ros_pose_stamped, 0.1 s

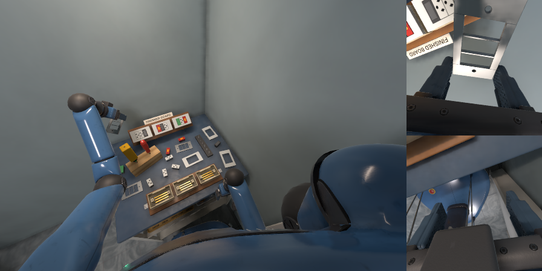R 271 -200 24, 0 0 -100, 0 -100 0, 94. L 736 262 288, 58 -10 -81, 40 90 18, 63. Base. Camera 103 -22 776, 60 -18 -78, -28 -96 0
right_pose: {position: {x: 0.2706, y: -0.2004, z: 0.0241}, orientation: {x: 1.000, y: 0.000, z: 0.000, w: 0.000}}
right_gripper: {position: 0.0940}
left_pose: {position: {x: 0.7363, y: 0.2621, z: 0.2878}, orientation: {x: 0.226, y: 0.924, z: 0.022, w: 0.307}}
left_gripper: {position: 0.0628}
base: {forward: 0.0000, left: 0.0000, turn_left: 0.000}

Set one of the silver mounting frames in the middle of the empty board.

right_pose: {position: {x: 0.2705, y: -0.2003, z: 0.0241}, orientation: {x: 1.000, y: 0.000, z: 0.000, w: 0.000}}
left_pose: {position: {x: 0.7261, y: 0.2095, z: 0.2854}, orientation: {x: 0.280, y: 0.909, z: 0.012, w: 0.308}}
left_gripper: {position: 0.0529}
base: {forward: 0.0001, left: -0.0001, turn_left: 0.000}
